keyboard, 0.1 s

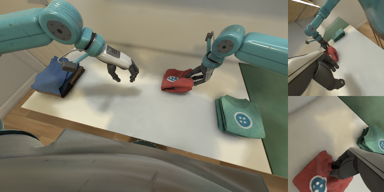R 219 394 304, -59 79 19, 75 62 -24, 0, tips 14 37 125, 22 51 126, 3 50 125. L -77 311 243, 0 100 0, -100 0 -7, 37, tips 15 -21 124, 21 -73 125, 4 -73 125. Base. Head 12 62. Camera 453, 0 88 47, 100 0 0

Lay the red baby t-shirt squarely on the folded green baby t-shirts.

R> a1 L> x1
